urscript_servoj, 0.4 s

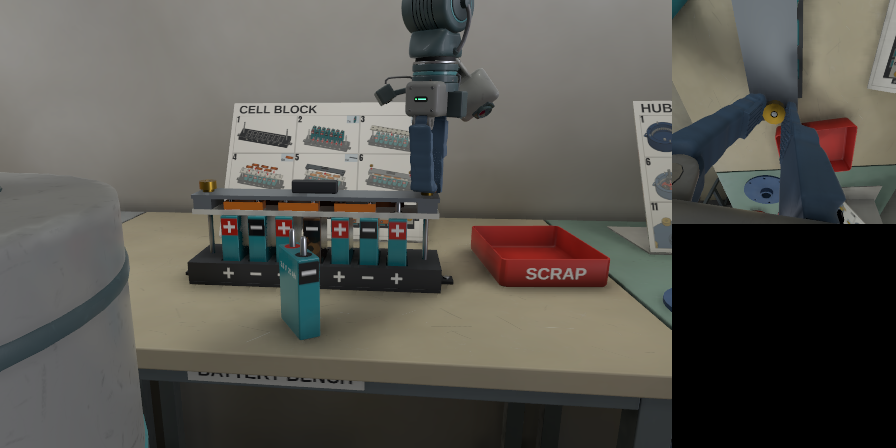R joints 53 49 85 0 46 71, 414 -503 949, 0 0 -100, 83 -56 0, 24. Torso joints 264. Base. Camera -311 -275 1079, 96 -11 -25, -12 -99 -1
servoj([0.9208, 0.8467, 1.4827, 0.0054, 0.8089, 1.2371])
rq_move(188)
set_torso([0.264])
set_base([0.000, 0.000, 0.0000])

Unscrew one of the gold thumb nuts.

servoj([0.9082, 0.8312, 1.5133, 0.0027, 0.7971, 0.3091])
rq_move(255)
set_base([0.000, 0.000, 0.0001])
